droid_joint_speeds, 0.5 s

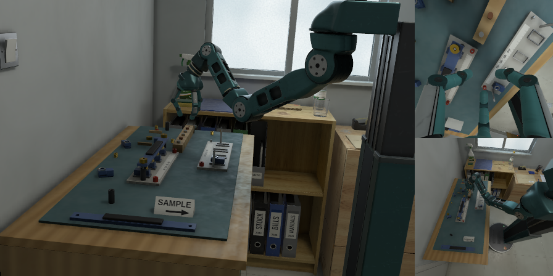R joints 41 52 85 25 -103 153, 526 -325 1034, 0 0 -100, -100 1 0, 50, tips 0 -33 152, 29 17 153, -29 17 153. Torso joints 644. Base. Camera 269 1308 1409, 11 -96 -27, -99 -12 5

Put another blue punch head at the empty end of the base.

[0.00, -0.01, 0.00, 0.00, 0.00, 0.00, 0.66, 0.000, 0.000, 0.000, 0.000, 0.000, 0.000, 0.000, 0.000, 0.000, -0.086, 0.000, 0.000, 0.000]
